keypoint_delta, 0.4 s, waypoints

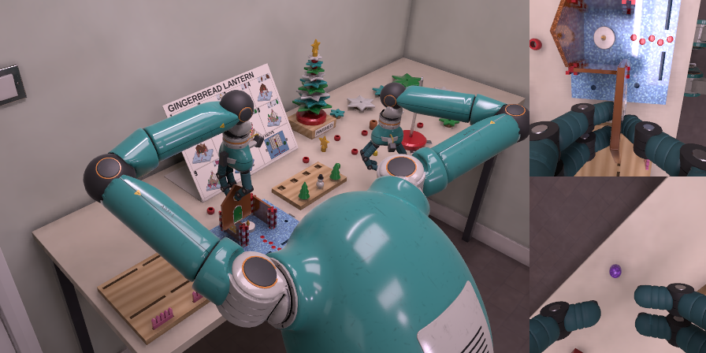R 346 854 1245, 0 100 0, -100 0 -3, 24, tips 0 -21 130, 12 20 130, -12 20 130. L -68 736 969, -5 100 5, 69 7 -72, 0, tips 0 10 145, 12 -8 146, -12 -7 147. Base. Camera 937, 0 58 82, 100 0 0

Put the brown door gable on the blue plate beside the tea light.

R500500500505500500496500500t500500500i500500500m500500500 L552507549497500504503501498t500485492i500511495m500514494 B500500500
